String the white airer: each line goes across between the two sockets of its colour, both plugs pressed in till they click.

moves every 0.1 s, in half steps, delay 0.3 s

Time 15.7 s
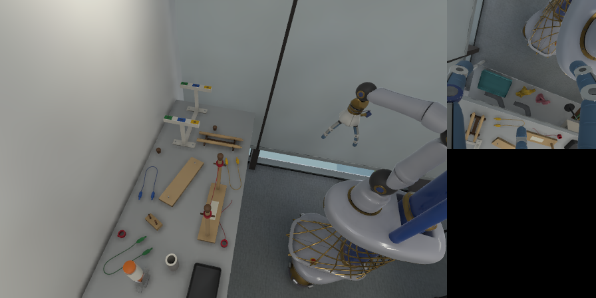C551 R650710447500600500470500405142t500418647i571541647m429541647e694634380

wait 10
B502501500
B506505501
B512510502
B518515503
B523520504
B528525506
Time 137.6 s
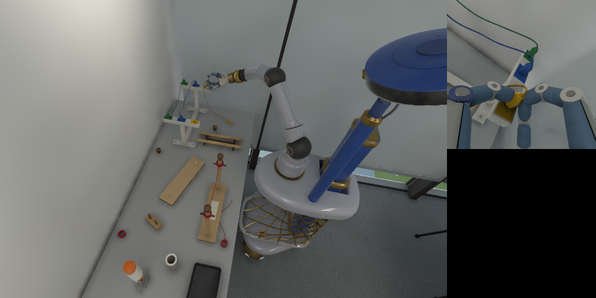C551 R488735567410540516511486598008t500481632i509504629m497507628e569667492

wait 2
R504518505
R504514505
R504510505
R504508505
hold
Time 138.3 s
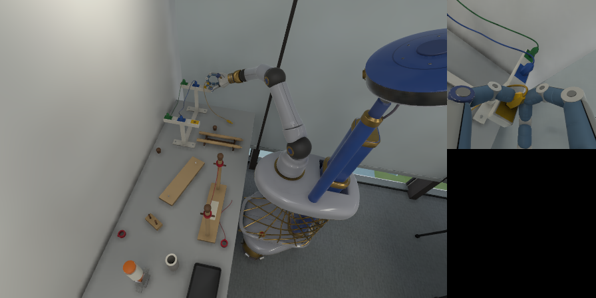C551 R488735566410540516511486598008t500482631i509505629m497508628e569667492

R504508503
hold
hold
R502506504494500501500
R500504504487500502500
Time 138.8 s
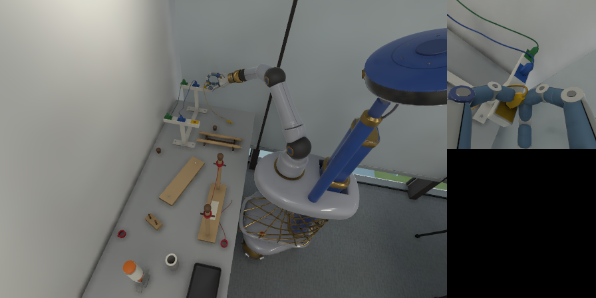C551 R488735566410541516511486598008t500482632i509505629m497508629e569667491

R498502505489500501500
R497504504494500501500
R498508501496500502500
R499512503
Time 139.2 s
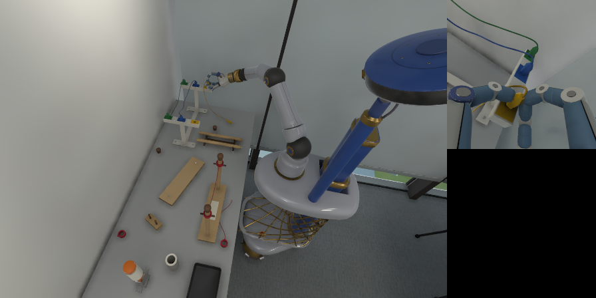C551 R488735567410541514511492599008t500482631i508505629m497508629e569668492

R497518504
R497522504
R497520504
R499516503
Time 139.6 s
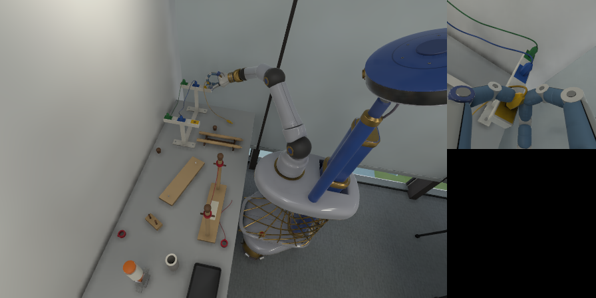C551 R488735567409541513512495599008t500482631i509505629m497508629e569668493

hold
R499514503
hold
R499512503
R501506502
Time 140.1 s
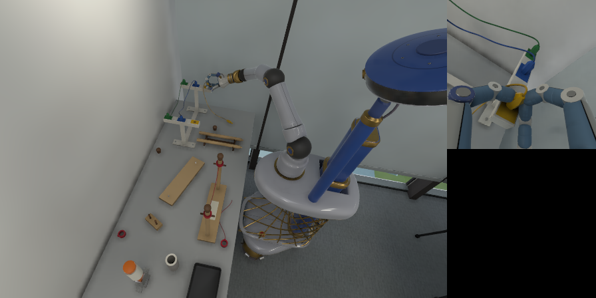C551 R488736567409541512511495599008t500482631i509505629m497508628e568669494

R501500502
R501498502
R501496502
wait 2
Rt500509495i490494493m507493493
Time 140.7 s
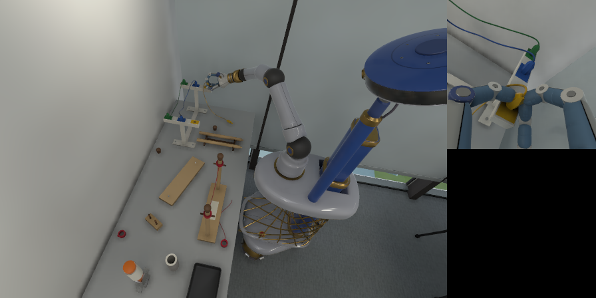C551 R488736567410541512511495599008t500482631i508505629m497508629e568669493

Rt500500499i499500500m501500500
Rt500499500i501500500m499500500
Rt500499500i501501500m499501500
Rt500499499i502501499m498501499
Rt500498499m498501500
Rt500492500i509505501m488505501
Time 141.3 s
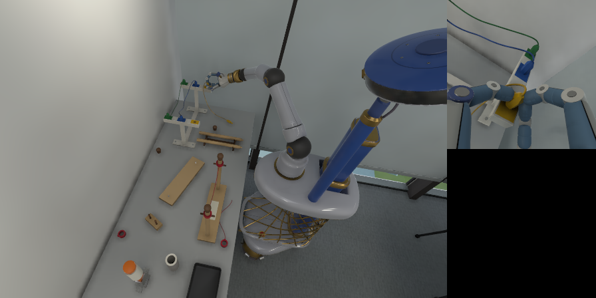C551 R488736567410541513512495599011t500480632i509506630m496508629e569669493

Rt500487501i515508502m482507503
Rt500491501i514508503m483506503
Rt500497500m489503502
Rt500501500m494501501
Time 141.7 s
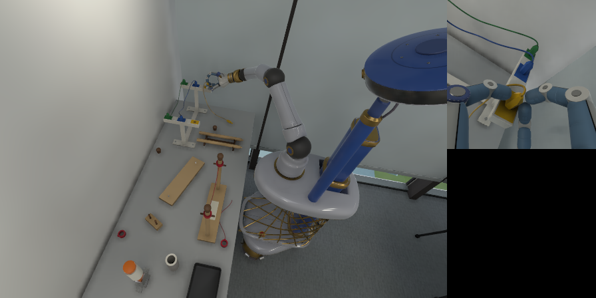C551 R488736567410541513512495599023t500474632i514509630m489511630e569669493

Rt500502500
hold
R500498500i501500500
R502496499
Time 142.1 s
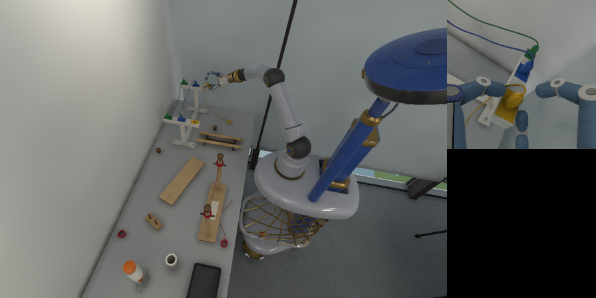C551 R488736567410541513511495599044t500469633i526515632m474515632e569669493

R506494499
R513490498
R517484498
R524480495499500498500
R536478491496502497500
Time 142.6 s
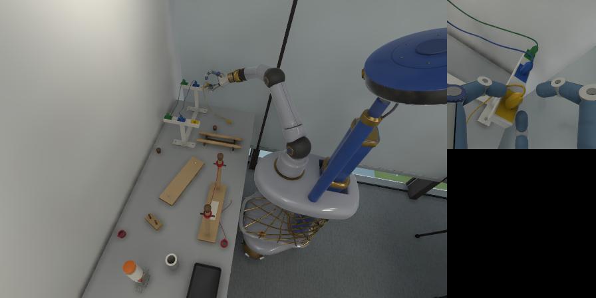C551 R488735567410541513511495599045t500470633i526515633m474515632e569668493

R545484487490506494500
R548494481480512487500
R546512475471516481500
R541528469465518475500
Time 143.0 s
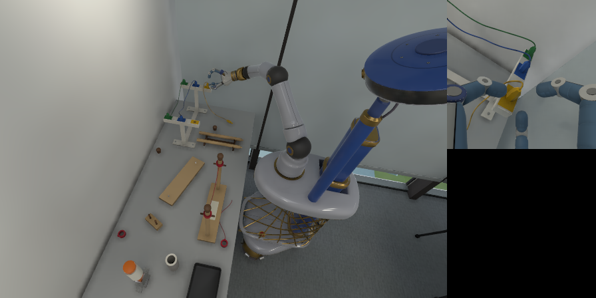C551 R494731566410542513512496599045t500470633i526515633m474515632e572664491

R541542466464520467500
R543550466465518461500
R543556466470514457500
R541566466474510451500
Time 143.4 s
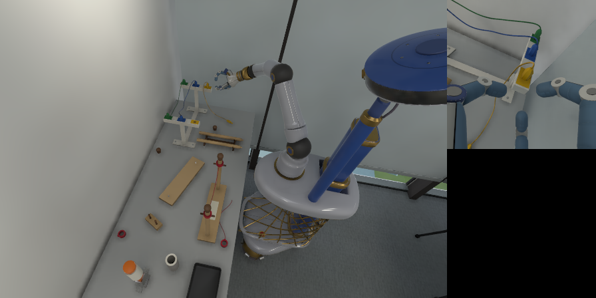C551 R504734560418555513524513596045t500470633i526515633m474515632e573657484

R538574468479508448500
R534580470484506445500
R531582472488504444500
R525584474494502443500
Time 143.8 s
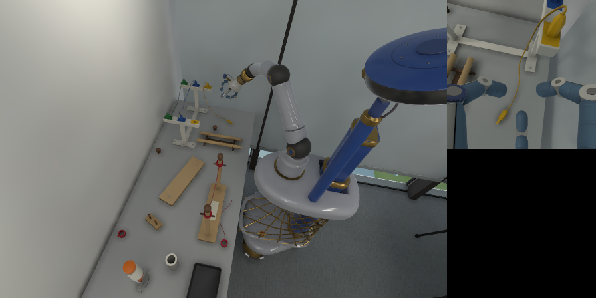C551 R514747552440580506541525588045t500470633i526515633m474515632e567656480

R522586481500500449500e419558484
R517588485501500457500
R511578490503498470500
R505558496502498486500
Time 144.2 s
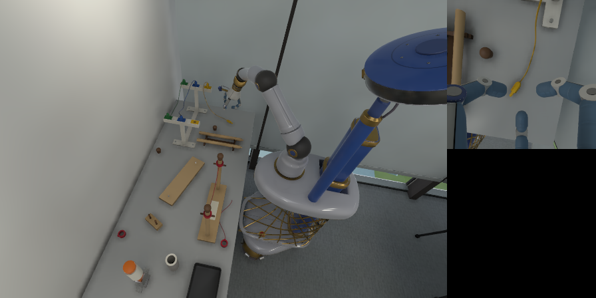C551 R523765546477597499553513584045t500470633i526515633m474515632e554664478

R503532496500500496500
R502514499
hold
hold
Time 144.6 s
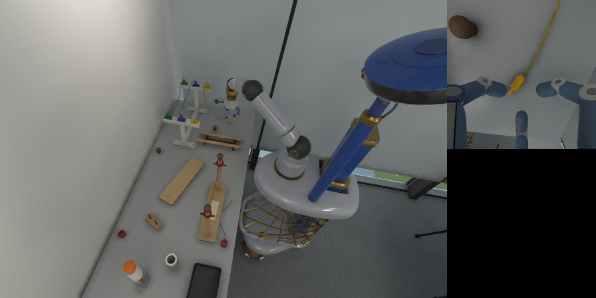C551 R526781544499600500554501584045t500470633i526515633m474515632e542675477

hold
R496514500502500499500
R494532501
R494536501
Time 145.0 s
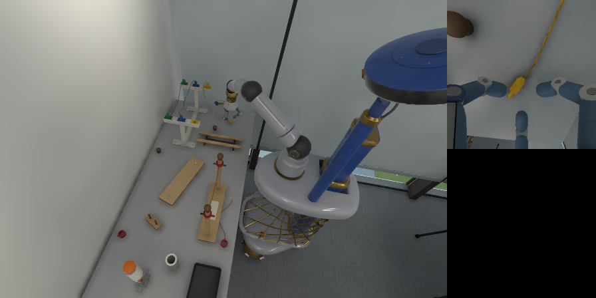C551 R526783544500600500554500584045t500470633i526515633m474515632e542676477

R498530501
R500522500
R500516500
R500508500
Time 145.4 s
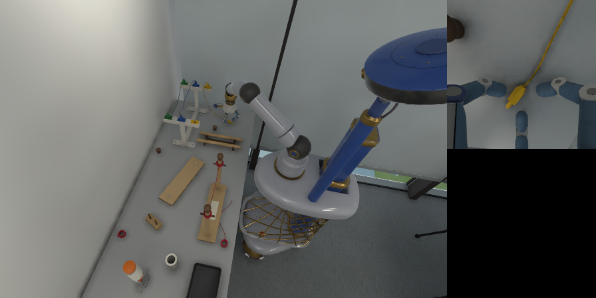C551 R525789544500600500554500584045t500470633i526515633m474515632e540680478

R502504499
hold
R500500500
hold
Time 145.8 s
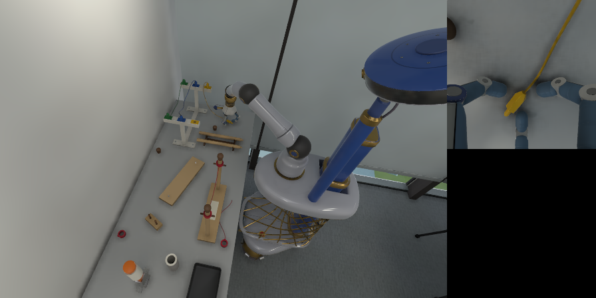C551 R525792544500600500554500584045t500470633i526515633m474515632e540682479

hold
Rt500504500i498499500m502498500
Rt500506500i496498500m504497500
Rt500506500i496498500
Rt500504500i496498500m504498500
Rt500503500i496498500m504498500
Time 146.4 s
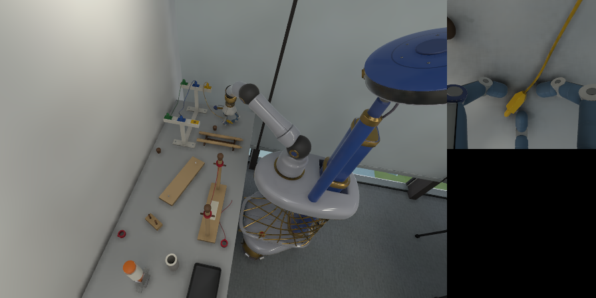C551 R525792544500600500554500584042t500472633i526515633m475515632e540682479

Ri496498500m504498500
Rt500503500i496498500m504498500
Rt500503500i496497500m504498500
Rt500503500i496497500m504498500
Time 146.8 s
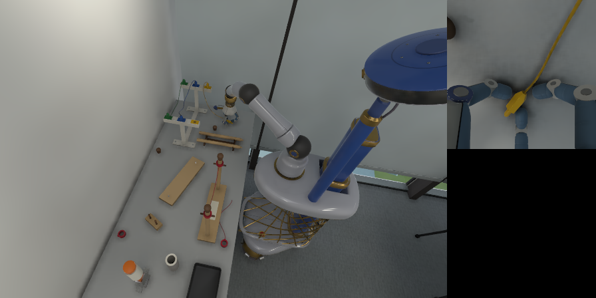C551 R525792544500600500554500584031t500477633i521512633m480512632e540682479

Rt500503500i496497500m504498500
Rt500504500i496498500m504497500
Rt500499500i495498500m499500500
Rt500501499i498499499m502498499
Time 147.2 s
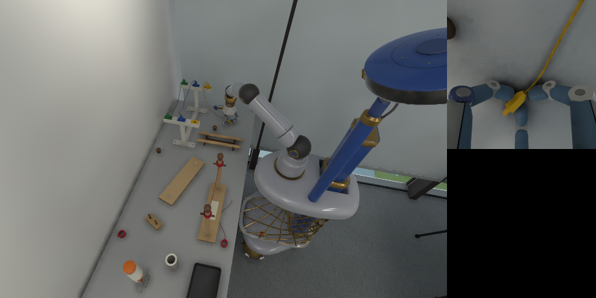C551 R525792544500600500554500584022t500480633i516509633m484510632e540682479

Rt500505496i493496495m507495495
Rt500510495i490494492m512493492
Rt500507496i492495494m509495494
Rt500506497i495496497m505496497
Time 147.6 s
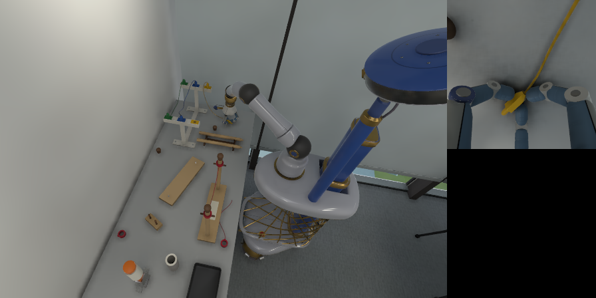C551 R525792544500600500554500584019t500481633i513508633m485509633e540682479

Rt500507497i496495497m504495497
Rt500507496i495495496
Rt500508496i494494495m505494496
hold
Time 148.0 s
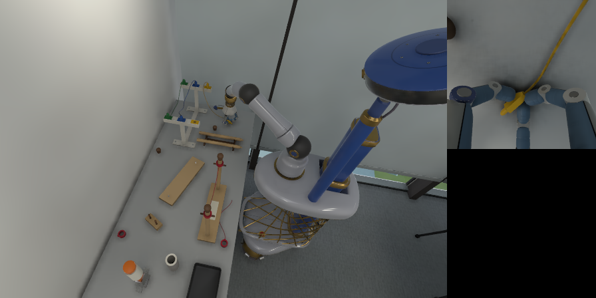C551 R525792544500600500554500584012t500482632i509508631m491508630e540682479

hold
hold
Rt500508495m505493495
Rt500509495
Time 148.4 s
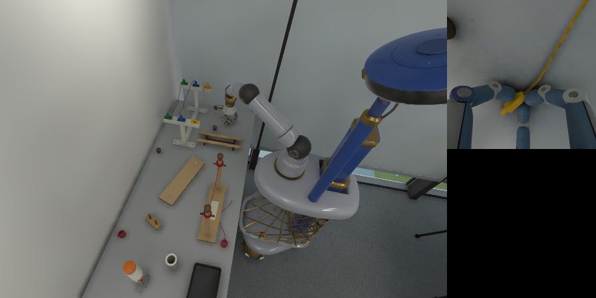C551 R525792544500600500554500584012t500482632i509508631m492509630e540682479

Ri494493494
hold
hold
Rm506492495
Rm506492494
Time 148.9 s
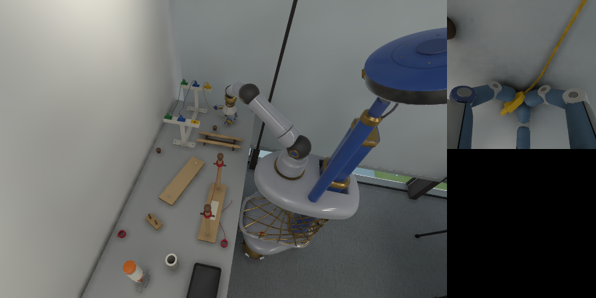C551 R525792544500600500554500584012t500482632i509508631m492509630e540682479

Ri494492494
R500488500i495493495m504493495
R497470499499498503500t500508495m503493496
R490446489497492508500t500508496i497494496m502493497
R481426478494484516500t500507496m501493497
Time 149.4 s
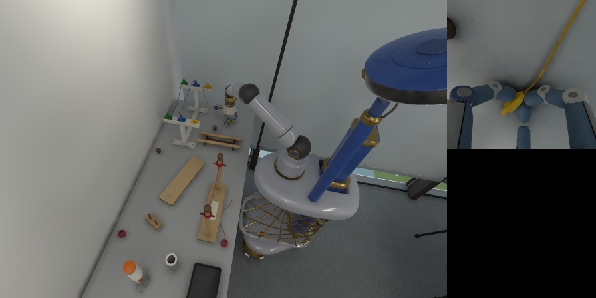C551 R525792544500600500554500584011t500482632i508508630m493509630e540682479

R467418465493474526500i497494497
R456418455490466534500i498494497
R450422449490462538500
R447428446491462540500
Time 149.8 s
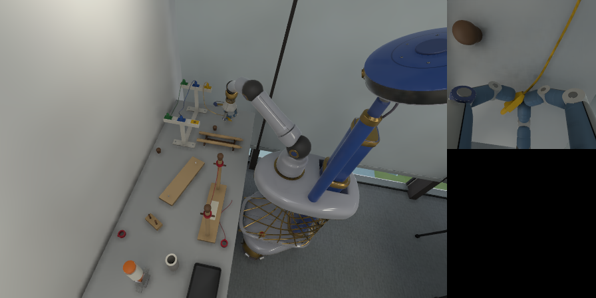C551 R523781542494600498548505587011t500482633i508508630m493508630e544673477

R445428442493462541500m500494498
R445426442496462542500
R444424440499462543500
R443424439501462544500
